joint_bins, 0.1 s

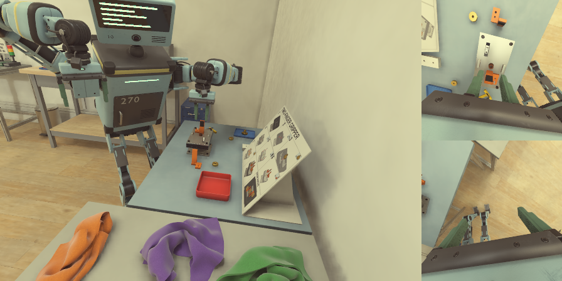R joints 11 135 35 115 133 -81 42, 407 -288 293, 0 0 -100, 0 -100 0, 110. L joints 123 39 -82 112 98 -99 29, 459 158 173, 1 -1 -100, -70 -72 0, 36. Torso joints 389. Base. Camera 1234 -396 531, -70 56 -45, 60 80 7

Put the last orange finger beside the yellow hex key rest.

128 128 128 128 128 128 128 255 126 132 128 133 127 129 129 84 128 128 128 128
